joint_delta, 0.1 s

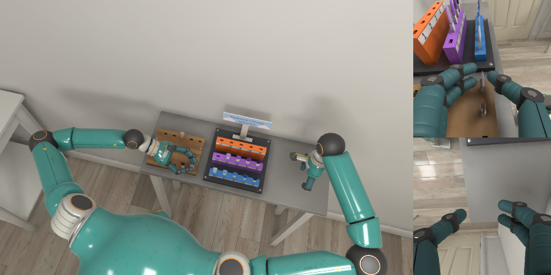R joints 110 95 -73 104 108 -97 29, 454 -371 179, 1 0 -100, 99 11 1, 44, tips 0 -31 145, 12 30 146, -12 31 147. L joints 65 70 -53 127 -80 30 -127, 405 21 60, 10 -88 -47, -99 -5 -11, 14, tips 0 16 146, 12 -15 147, -12 -15 147. Torso joints 425. Base. Camera -31 -174 1198, 44 14 -89, 34 -94 2

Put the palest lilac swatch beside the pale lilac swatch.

R500500500500500500500501t500500500i500500500m500500500 L482502503495512498472501t500500500i500500500m500501500 B500500500
